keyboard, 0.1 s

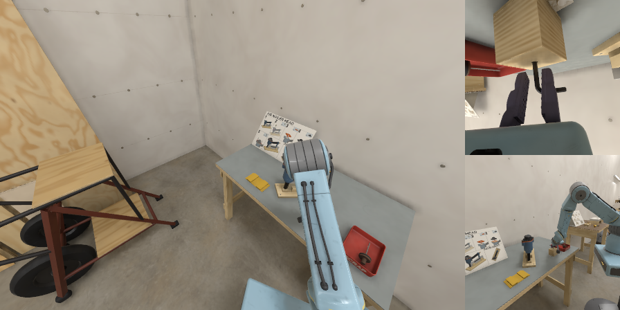R 442 700 392, 61 77 18, -31 2 95, 18. Camera 1583, 0 63 78, 100 0 0

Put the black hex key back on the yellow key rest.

> e2 l1
